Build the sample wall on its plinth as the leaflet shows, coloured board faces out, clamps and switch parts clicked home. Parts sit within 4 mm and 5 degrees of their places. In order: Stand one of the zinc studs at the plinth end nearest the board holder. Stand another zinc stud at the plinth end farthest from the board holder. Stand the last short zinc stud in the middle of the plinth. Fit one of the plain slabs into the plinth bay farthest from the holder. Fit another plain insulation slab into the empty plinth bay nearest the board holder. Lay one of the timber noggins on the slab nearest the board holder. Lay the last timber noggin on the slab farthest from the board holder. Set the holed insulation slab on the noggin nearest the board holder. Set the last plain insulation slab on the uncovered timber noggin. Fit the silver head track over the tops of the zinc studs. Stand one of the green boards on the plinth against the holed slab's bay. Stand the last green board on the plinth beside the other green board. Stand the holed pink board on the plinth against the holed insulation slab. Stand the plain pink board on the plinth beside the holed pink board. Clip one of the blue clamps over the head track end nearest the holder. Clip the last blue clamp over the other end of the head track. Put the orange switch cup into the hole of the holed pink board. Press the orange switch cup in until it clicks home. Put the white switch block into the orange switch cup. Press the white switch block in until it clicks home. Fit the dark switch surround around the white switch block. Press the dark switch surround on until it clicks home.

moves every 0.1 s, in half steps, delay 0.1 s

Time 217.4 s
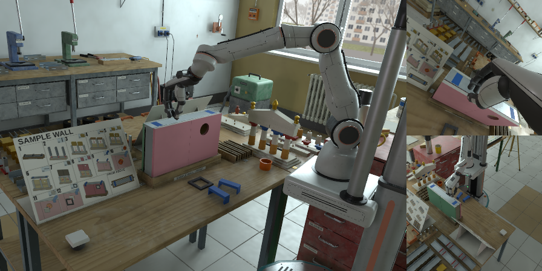C521 R478614592499600502431498572008t522552676i534581678m509581678r486557593l470555585e605522560

B499503500
B495513500
B489526500
B483539500
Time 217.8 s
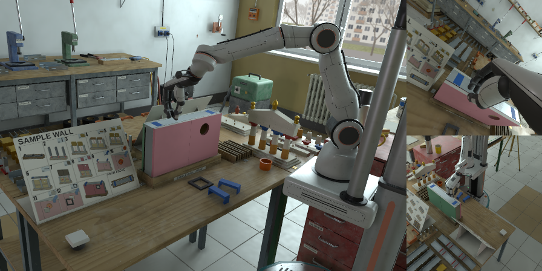C521 R477614589499600502431498572008t522552676i534581678m509581678r486557594l470555585e605522558

B480547500
B479552499
B478553499
B479550500
